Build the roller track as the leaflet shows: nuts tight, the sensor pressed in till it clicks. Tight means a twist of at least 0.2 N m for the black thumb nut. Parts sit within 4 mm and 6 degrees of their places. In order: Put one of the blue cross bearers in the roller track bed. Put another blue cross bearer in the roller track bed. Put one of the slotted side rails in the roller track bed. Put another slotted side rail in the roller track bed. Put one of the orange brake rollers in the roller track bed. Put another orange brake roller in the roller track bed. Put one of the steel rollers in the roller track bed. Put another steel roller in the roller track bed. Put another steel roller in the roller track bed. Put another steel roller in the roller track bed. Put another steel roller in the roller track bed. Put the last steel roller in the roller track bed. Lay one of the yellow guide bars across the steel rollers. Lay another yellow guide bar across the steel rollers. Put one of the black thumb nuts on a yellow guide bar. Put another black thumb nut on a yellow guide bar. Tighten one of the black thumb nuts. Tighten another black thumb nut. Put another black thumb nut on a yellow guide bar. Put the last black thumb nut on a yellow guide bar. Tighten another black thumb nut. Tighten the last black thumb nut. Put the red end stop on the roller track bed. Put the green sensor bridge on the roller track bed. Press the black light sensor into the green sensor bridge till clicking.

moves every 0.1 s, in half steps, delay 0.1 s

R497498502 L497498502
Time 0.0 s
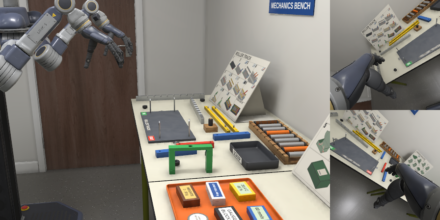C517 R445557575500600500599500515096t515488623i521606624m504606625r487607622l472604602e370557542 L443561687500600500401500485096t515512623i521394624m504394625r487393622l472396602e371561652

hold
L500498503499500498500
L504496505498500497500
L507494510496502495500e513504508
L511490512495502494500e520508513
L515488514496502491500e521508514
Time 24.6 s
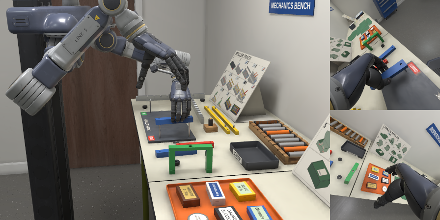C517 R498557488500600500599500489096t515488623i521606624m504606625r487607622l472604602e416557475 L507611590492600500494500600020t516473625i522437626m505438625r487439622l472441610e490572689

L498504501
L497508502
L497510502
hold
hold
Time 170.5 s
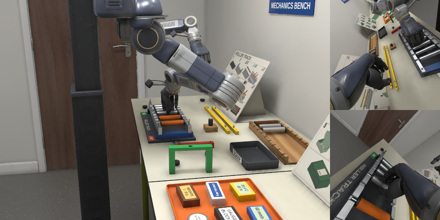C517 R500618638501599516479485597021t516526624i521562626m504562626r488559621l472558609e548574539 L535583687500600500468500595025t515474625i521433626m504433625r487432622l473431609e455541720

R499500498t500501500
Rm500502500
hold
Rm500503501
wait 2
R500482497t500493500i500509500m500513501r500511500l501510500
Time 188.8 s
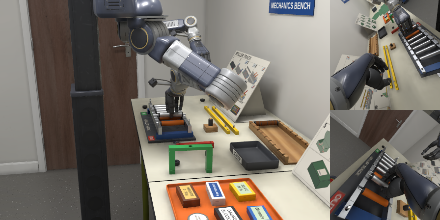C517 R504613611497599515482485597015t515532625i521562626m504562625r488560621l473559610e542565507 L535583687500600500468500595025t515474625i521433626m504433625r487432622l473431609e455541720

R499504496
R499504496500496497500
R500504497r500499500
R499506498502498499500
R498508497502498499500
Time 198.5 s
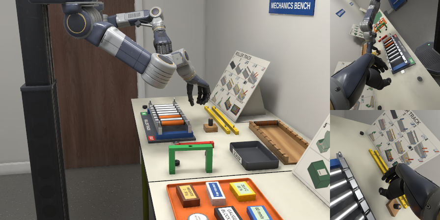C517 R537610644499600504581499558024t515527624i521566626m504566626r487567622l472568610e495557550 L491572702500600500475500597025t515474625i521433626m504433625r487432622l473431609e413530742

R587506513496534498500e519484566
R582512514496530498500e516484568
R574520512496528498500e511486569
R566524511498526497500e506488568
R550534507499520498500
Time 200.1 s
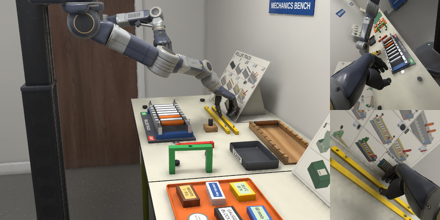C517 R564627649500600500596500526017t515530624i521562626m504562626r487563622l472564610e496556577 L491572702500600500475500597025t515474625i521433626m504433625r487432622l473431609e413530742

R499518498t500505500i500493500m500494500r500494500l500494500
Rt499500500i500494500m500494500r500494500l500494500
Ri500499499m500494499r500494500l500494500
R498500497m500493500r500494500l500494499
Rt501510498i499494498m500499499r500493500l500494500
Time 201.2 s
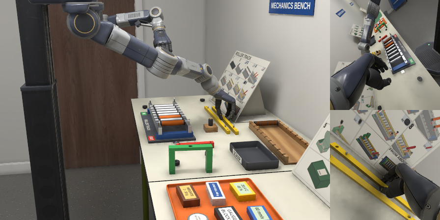C517 R564629649500600500596500527009t515532625i521556626m504555625r487552623l472551610e496557578 L491572702500600500475500597025t515474625i521433626m504433625r487432622l473431609e413530742

R493462498
R474442492e514486465
R452432486e512488446
R432438478t500520493i499488495m500497498e506498441
R415450476e499506441
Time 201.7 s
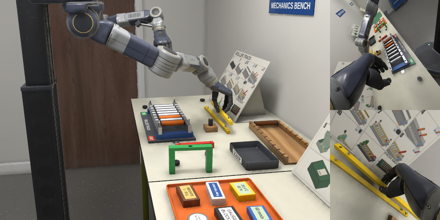C517 R557616647501600500596499526009t516532625i521557626m504555625r487551622l472551610e498555566 L491572702500600500475500597025t515474625i521433626m504433625r487432622l473431609e413530742

R407460475e492512449
R405468473e489514456
R403472473498498501500e489514461
R403474473e488514467
R409476475e487512475
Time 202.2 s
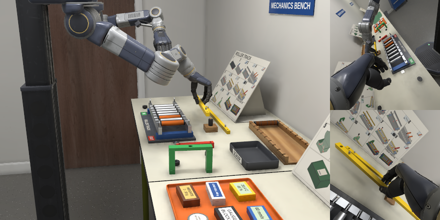C517 R532607640501600500596499527009t516532625i521557626m504555625r487551622l472551610e495559553 L491572702500600500475500597025t515474625i521433626m504433625r487432622l473431609e413530742

R419482478e488512481
R442496483t500519494i500487495m500498499r501496498e492510489
R466508491
R484508495
hold
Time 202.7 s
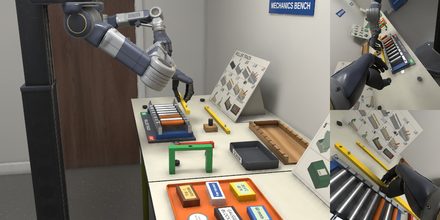C517 R516605636501600500596500527009t516532625i522557626m504555625r487551622l472551610e493562549 L491572702500600500475500597025t515474625i521433626m504433625r487432622l473431609e413530742

hold
hold
hold
R499502498502498499500
R499504498502496499500
R498506497503496500500
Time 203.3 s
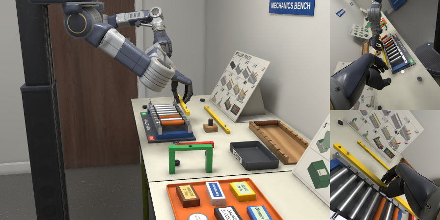C517 R516606636501600500596499529009t516532625i522557626m504555625r487551622l472551610e492562549 L491572702500600500475500597025t515474625i521433626m504433625r487432622l473431609e413530742

R498506497503496500500
R498504497503496500500
R498502497
R498502497503498500500t499519494m500499500
R499500498
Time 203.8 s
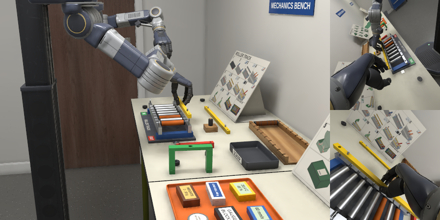C517 R516608635500600502595499531009t516532625i522557626m504555625r487551622l472551610e491563546 L491572702500600500475500597025t515474625i521433626m504433625r487432622l473431609e413530742

hold
hold
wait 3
R499500498
R499500498500502500500
R499500498
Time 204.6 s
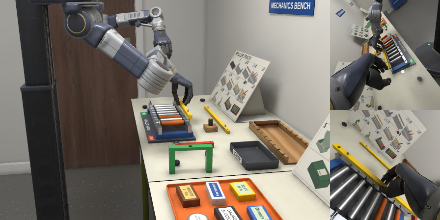C517 R516608636500600503595499531009t516532625i522557626m504556626r487552622l472551610e491563547 L491572702500600500475500597025t515474625i521433626m504433625r487432622l473431609e413530742

R499500498
R499502498
R498502497
R498502497
R496504498
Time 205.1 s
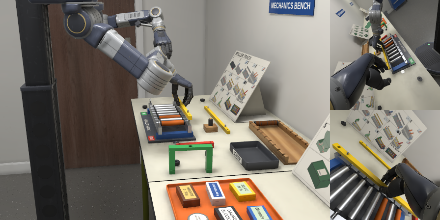C517 R516609636500600503595499531009t516532625i522557626m504556626r487552622l472551610e490564546 L491572702500600500475500597025t515474625i521433626m504433625r487432622l473431609e413530742

R499504498
R499504498
hold
hold
Ri498486495m500499500
hold
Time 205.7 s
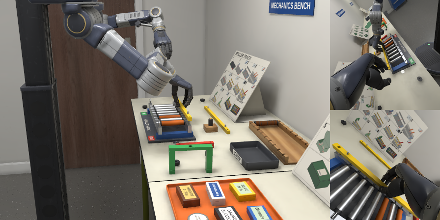C517 R516610636500600503595499531009t516532625i521557626m504556626r487552622l472551610e490564547 L491572702500600500475500597025t515474625i521433626m504433625r487432622l473431609e413530742

hold
R498502497
R498506497
R499506496
R499504496
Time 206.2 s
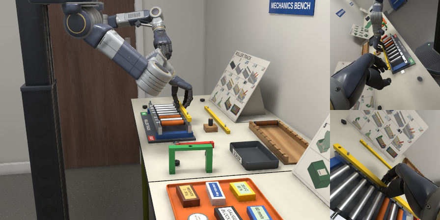C517 R516611636500600503595499531009t515532625i520557626m504556626r487552622l472551610e490565546 L491572702500600500475500597025t515474625i521433626m504433625r487432622l473431609e413530742

R500502497
hold
R499502498
R497502500
hold
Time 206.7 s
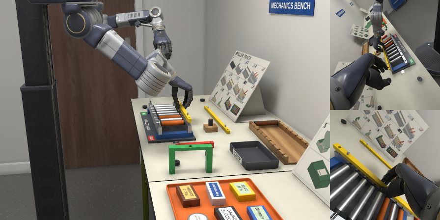C517 R516611636500600503595499531009t515532625i520556626m504555626r487552622l472551610e490565546 L491572702500600500475500597025t515474625i521433626m504433625r487432622l473431609e413530742

R496502498
R498504497
hold
hold
hold
hold
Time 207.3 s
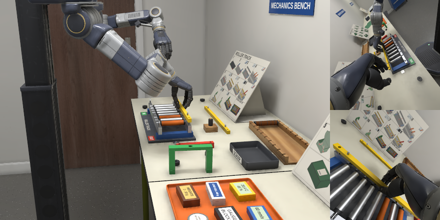C517 R516611636500600503595499531009t515532625i520556626m504556626r487552622l472551610e489565546 L491572702500600500475500597025t515474625i521433626m504433625r487432622l473431609e413530742

R499500498
R498498497
hold
R499500496
R500500497
hold
R500502500
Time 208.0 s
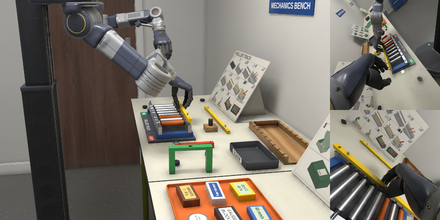C517 R516611636500600503595499531009t515532625i520556626m504556626r487552622l472551610e489565546 L491572702500600500475500597025t515474625i521433626m504433625r487432622l473431609e413530742

R498502501e506494505
R494502499
R495500496
R498498497
hold
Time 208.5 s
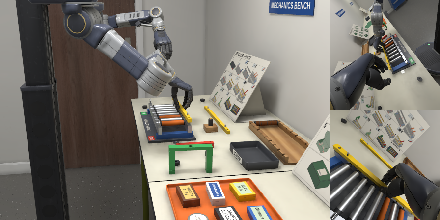C517 R516612636500600503595499531009t515532625i520556626m504556626r487552622l472551610e490564546 L491572702500600500475500597025t515474625i521433626m504433625r487432622l473431609e413530742

Rt499519494m499500500r501497499
hold
hold
R500504497
R499510498
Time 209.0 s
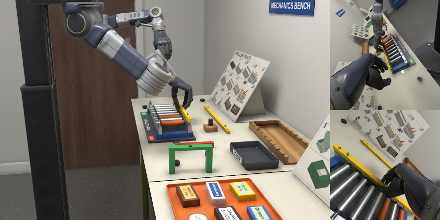C517 R516612636500600503595499531009t515532625i520557626m503556626r488552623l472551610e490564546 L491572702500600500475500597025t515474625i521433626m504433625r487432622l473431609e413530742

R498512497
R498510497
R499506498
hold
Rm501495497
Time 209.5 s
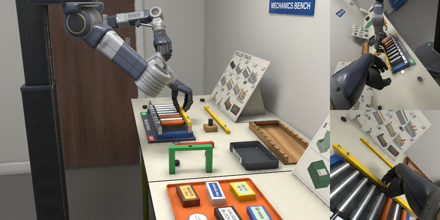C517 R516615636500600503595499531009t515532625i520556626m503556626r488552623l472551610e489565546 L491572702500600500475500597025t515474625i521433626m504433625r487432622l473431609e413530742

hold
hold
R498500497t500510497i500493497m500499499r500498499
Rt500501500i500501500m500501501r500501500
Rt500499500i500502500m500502501r500502500l500502500
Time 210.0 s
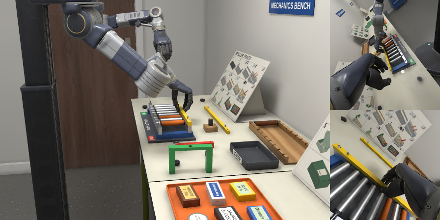C517 R516615636500600503595499531011t515531625i520558626m504556626r488553623l472551610e489565546 L491572702500600500475500597025t515474625i521433626m504433625r487432622l473431609e413530742

Rt500497500i500503500m500503500r500503500l500503500
Rt500496500i500503500m500504500r500504500l500505500
Rt500493499i500509499m500509499r500511500l500510500
Rt500496500m500509500r501508499l500513500
Rt500499500r500508499l500509500
Rt500502500i501502500r500506499l501507500
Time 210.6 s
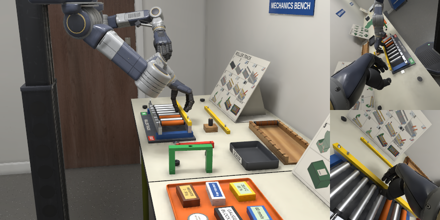C517 R516615636500600503595499531027t515524625i520567625m504565625r488563622l472564610e489565546 L491572702500600500475500597025t515474625i521433626m504433625r487432622l473431609e413530742

Rl500504500
Rr500502500
Ri500499500
hold
hold
R499482498t500496500i500504500m500504500r500505500l500505500
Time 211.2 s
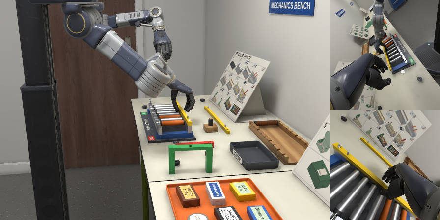C517 R516615636500600503595499531025t515527625i521567625m504567625r488567621l472569610e489565546 L491572702500600500475500597025t515474625i521433626m504433625r487432622l473431609e413530742

R504466499
R527464510499502498500i500504500
R556472521e527470530
R574494530498502501500e527470537
R585512531e522478543
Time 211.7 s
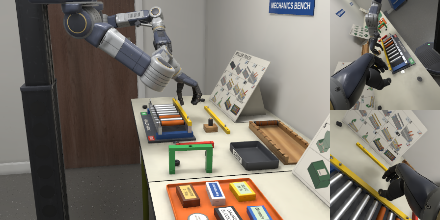C517 R527608640500600501596500529033t515523625i521571625m504571626r488572622l472574610e494560552 L491572702500600500475500597025t515474625i521433626m504433625r487432622l473431609e413530742

R588520532500502500500e519484548
R588520532499502498500e516482555
R583524531499502498500e511484559
R575528527500504497500e507486560
R553534518
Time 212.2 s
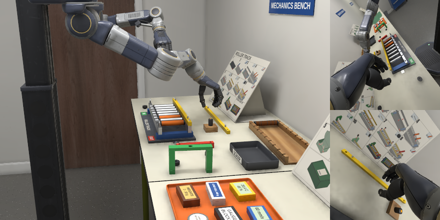C517 R550615649499600500596501527033t515523625i521571625m504571626r488572622l472574610e498555567 L491572702500600500475500597025t515474625i521433626m504433625r487432622l473431609e413530742

R530540510
R511540502
R500530497
R499516496
hold
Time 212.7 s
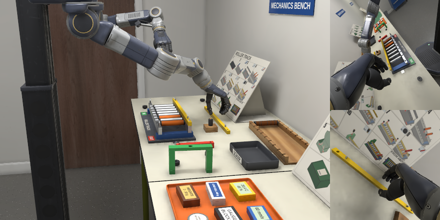C517 R555624651500600500596500527033t515523625i521571625m504571626r488572622l472574610e496557572 L491572702500600500475500597025t515474625i521433626m504433625r487432622l473431609e413530742

hold
hold
hold
R496510498t500507500i500495500m500494500r500495500l500496500
R496520498
R497522500t500507500i500495500r500495500l500496499
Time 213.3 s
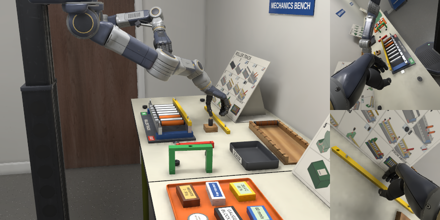C517 R555627651500600500596500527025t515527625i521568625m504567626r488569622l472571610e496558573 L491572702500600500475500597025t515474625i521433626m504433625r487432622l473431609e413530742

R499518498500500500500t500505500i500495500m500494500r500495500l501494499
R498510497t500505500i500495500m500494500r500495500
Rt500505500i500495500m500494500r500495500l500495500
Rt500505500i500495500m500494500r500495500l500496500
Rt500505500i500495500m500494500r500495500l500496500
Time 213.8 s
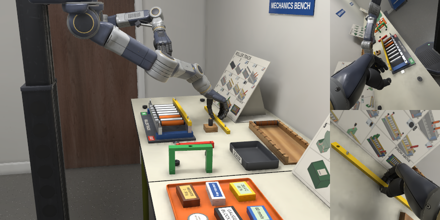C517 R554629651500600500596500527012t515534625i521561626m503559626r488561622l472564609e495559574 L491572702500600500475500597025t515474625i521433626m504433625r487432622l473431609e413530742

Rt500505498i500498499m501498499r500493500l500493500
R499500498t501512496i499496498m501498498
Rt502518493i499493497m501496497
Rt501518493i499492497r500498499
Ri500491497m500494497r500497499l500499500
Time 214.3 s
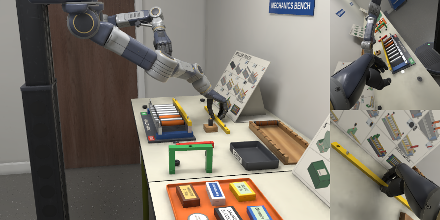C517 R555629651500600500596500527009t516536624i521560625m504559626r488557622l472557609e495559574 L491572702500600500475500597025t515474625i521433626m504433625r487432622l473431609e413530742

Rt501517494
R498494497
R498480497m500495498
R496460498
R485434494e516478478
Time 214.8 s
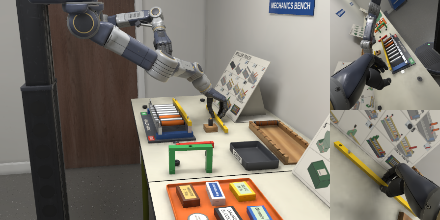C517 R554625651500600500596500527009t516535624i521560625m504558625r487556622l472556609e496558573 L491572702500600500475500597025t515474625i521433626m504433625r487432622l473431609e413530742

R470418490e518476467
R447422482e509488458
R425436476e502496456
R411454474e498504457
R403468473t500517494r501497499e493512463
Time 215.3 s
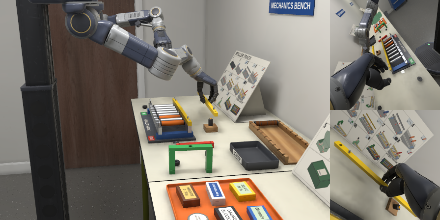C517 R538607647501600500596499527009t516535624i521560625m504558625r487556622l472556609e498555561 L491572702500600500475500597025t515474625i521433626m504433625r487432622l473431609e413530742

R400480470e488518467
R397488469e486518471
R397492469e484520479
R399494471e484522485
R399496471e483522490
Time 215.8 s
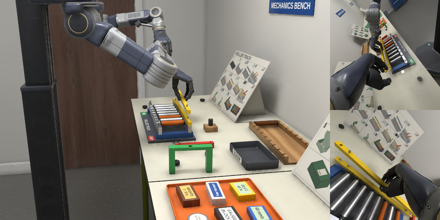C517 R511604639501600500596499527009t516535624i521560625m504558625r488555622l472556609e494561553 L491572702500600500475500597025t515474625i521433626m504433625r487432622l473431609e413530742

R399496471e484522495
R401498471e484520499
R414500474498500501500
R440508483
R464514489
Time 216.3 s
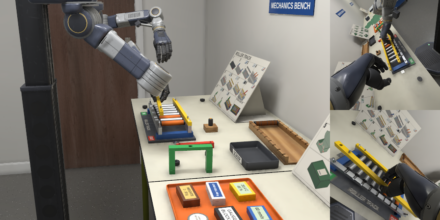C517 R488604632501600500596499527009t516535624i521560625m504558625r488555622l472556609e489567552 L491572702500600500475500597025t515474625i521433626m504433625r487432622l473431609e413530742

R484510495
hold
hold
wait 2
R498502497500496500500t499517494
R499508496500494497500
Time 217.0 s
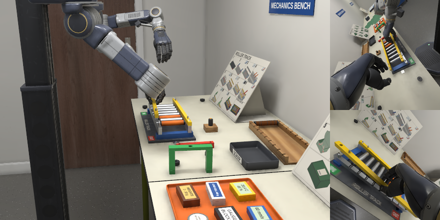C517 R486605632500600500596500527009t516535624i521560625m504558625r488555622l472556609e488567552 L491572702500600500475500597025t515474625i521433626m504433625r487432622l473431609e413530742

R499508496500494497500
R498506497500494500500
R499504498
hold
hold
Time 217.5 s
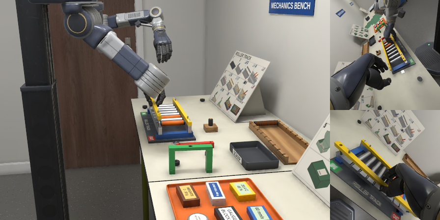C517 R486608631501600499595499532009t516535624i521560625m504558625r488555622l472556609e488567550 L491572702500600500475500597025t515474625i521433626m504433625r487432622l473431609e413530742

R498500497
hold
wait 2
R499500498
R499502498502500499500t498516494r500496498
R498504497
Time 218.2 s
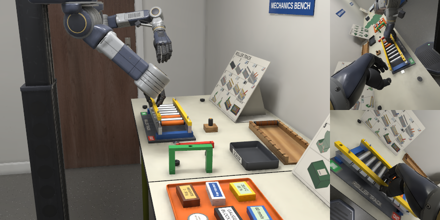C517 R486608631501600500595499532009t516535624i521560625m504558625r488555622l472556609e488567549 L491572702500600500475500597025t515474625i521433626m504433625r487432622l473431609e413530742

R498504497
hold
R499502498
R499504498
R498506497
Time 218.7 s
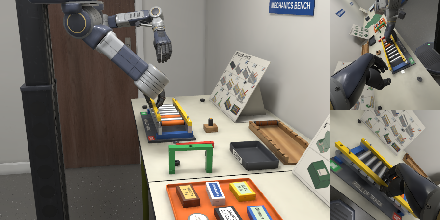C517 R486609631501600500595499532009t515535624i521560625m504558625r488555621l472556609e488568549 L491572702500600500475500597025t515474625i521433626m504433625r487432622l473431609e413530742

hold
hold
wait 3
R499496498498500501500
R499494498497500502500
R499496498
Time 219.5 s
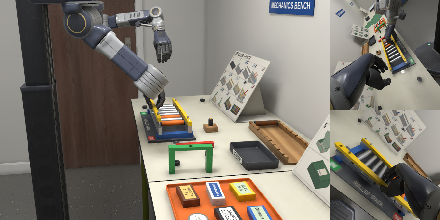C517 R486610631500600499595500532009t515535624i521560625m504558625r488555621l472556609e488568550 L491572702500600500475500597025t515474625i521433626m504433625r487432622l473431609e413530742

hold
R499500498
hold
R499500498503500500500
R499500498
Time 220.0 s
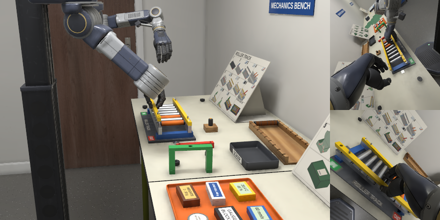C517 R486610631500600499595500532009t515535624i521560625m504558625r488555621l472556609e488568549 L491572702500600500475500597025t515474625i521433626m504433625r487432622l473431609e413530742

R499500496504500499500e504494492
Re503494490
R498498497503500500500
hold
R499498498
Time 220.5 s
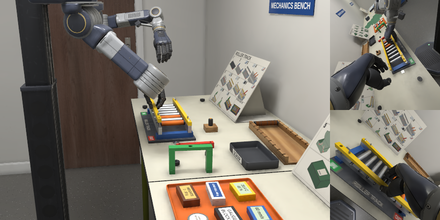C517 R486610631500600502595500532009t515535624i521560625m504558625r488555621l472556609e488567548 L491572702500600500475500597025t515474625i521433626m504433625r487432622l473431609e413530742

hold
hold
hold
R499502498
R499506498
R497506500
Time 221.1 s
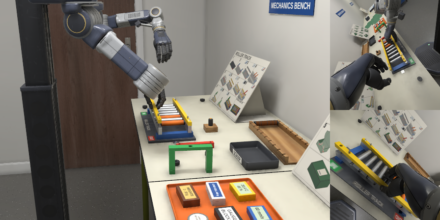C517 R486611631500600502595500532009t515535624i521560625m504558625r488555621l472556609e488567548 L491572702500600500475500597025t515474625i521433626m504433625r487432622l473431609e413530742

R497504500
hold
R498500497
R498500494
hold
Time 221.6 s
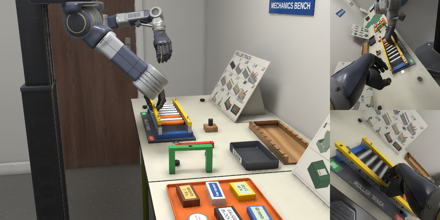C517 R486612631500600502595500532009t515535624i521560625m504558625r488555621l472556609e487568547 L491572702500600500475500597025t515474625i521433626m504433625r487432622l473431609e413530742

R500498497
R502500499
hold
R497500500t497516494
hold
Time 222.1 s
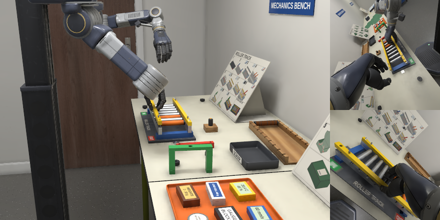C517 R486612631500600502595500532009t515535624i521560625m504558625r488555621l472556609e487568548 L491572702500600500475500597025t515474625i521433626m504433625r487432622l473431609e413530742

R498498497
R498498497
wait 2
R499504498
R499510498
R498512497
